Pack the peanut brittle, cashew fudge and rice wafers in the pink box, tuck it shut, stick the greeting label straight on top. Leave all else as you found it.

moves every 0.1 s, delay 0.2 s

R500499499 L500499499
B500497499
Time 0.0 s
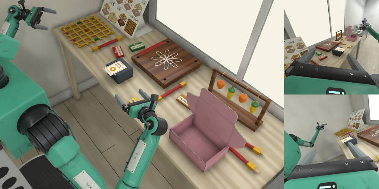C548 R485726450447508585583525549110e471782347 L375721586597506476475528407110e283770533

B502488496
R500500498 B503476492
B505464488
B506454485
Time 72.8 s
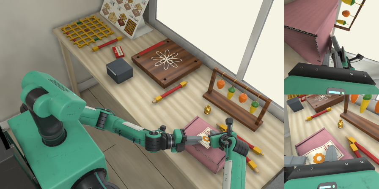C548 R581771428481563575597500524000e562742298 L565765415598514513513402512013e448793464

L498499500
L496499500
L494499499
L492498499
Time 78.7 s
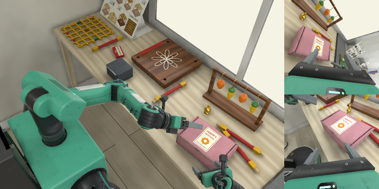C548 R565766380481564575597500524088e538724254 L554737413588545512544429445088e470755481

R499499500
hold
R499497499 L497498500
R497491495 L492494499
R496482489 L485488498
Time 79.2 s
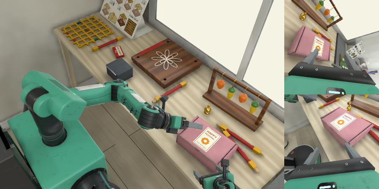C548 R565767379481564575597500524088e538723254 L554737413588545512544429445088e470755481

R494472483 L477481496
R492467481 L472478495
R493470482 L475479496
R495476486 L480484498
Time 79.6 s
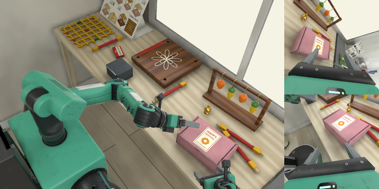C548 R564759374481564575597500524088e532717249 L547732412588545512544429445088e471752481

R497486493 L489491499
hold
L499499500
hold
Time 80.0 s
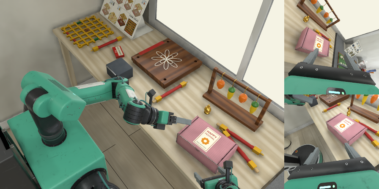C548 R562751369481564574597500524088e529714246 L541727411588545512544429445088e472750481

R498499500
hold
hold
hold
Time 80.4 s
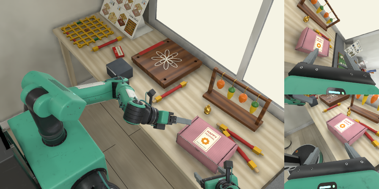C548 R562751369481564575597500524088e529714246 L541727411588545512544429445088e472750481

hold
hold
hold
hold
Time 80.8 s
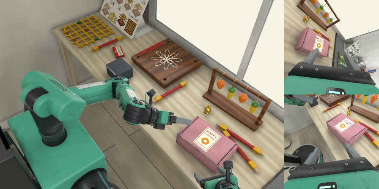C548 R562751369481564574597500524088e529714246 L541727411588545512544429445088e472750481

hold
hold
hold
